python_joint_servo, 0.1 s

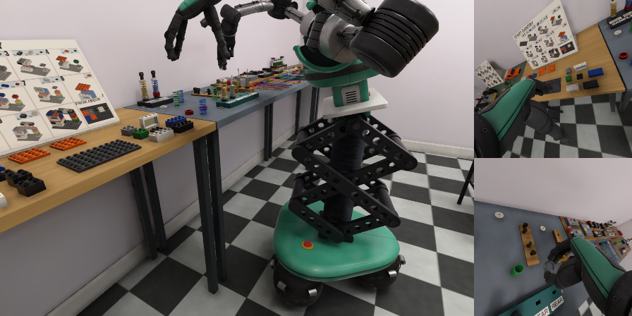R joints 138 31 -112 109 86 -102 127, 517 -136 944, 0 0 -100, 54 -84 1, 25, tips 15 27 124, 23 67 125, 6 66 125, -10 41 62, -21 40 56. L joints 120 114 -68 130 92 -89 27, 361 431 1021, -1 -1 -100, -98 -19 1, 96, tips 15 12 123, 21 -106 124, 4 -106 125, -13 -107 122, -28 -104 102. Torso joints 147. Base. Camera 90 1010 1042, 28 -87 -41, -95 -30 -3
right.servo_j([2.408, 0.548, -1.949, 1.900, 1.504, -1.775, 2.212])
right.gripper.move(0.025)
right.move_thumb(0.015, 0.027, 0.124)
right.move_index(0.023, 0.067, 0.125)
right.move_middle(0.006, 0.066, 0.125)
right.move_ring(-0.010, 0.041, 0.062)
right.move_little(-0.021, 0.040, 0.056)
left.servo_j([2.089, 1.985, -1.183, 2.270, 1.610, -1.553, 0.475])
left.gripper.move(0.096)
left.move_thumb(0.015, 0.012, 0.123)
left.move_index(0.021, -0.106, 0.124)
left.move_middle(0.004, -0.106, 0.125)
left.move_ring(-0.013, -0.107, 0.122)
left.move_little(-0.028, -0.104, 0.102)
torso.move(0.147)
base.move(0.000, 0.000, 0.000)

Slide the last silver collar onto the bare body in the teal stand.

right.servo_j([2.467, 0.428, -1.931, 1.929, 1.638, -1.785, 2.334])
right.gripper.move(0.010)
right.move_thumb(0.015, 0.030, 0.124)
right.move_index(0.023, 0.066, 0.125)
right.move_middle(0.006, 0.064, 0.125)
right.move_little(-0.021, 0.039, 0.056)
left.servo_j([2.090, 1.985, -1.182, 2.269, 1.611, -1.554, 0.474])
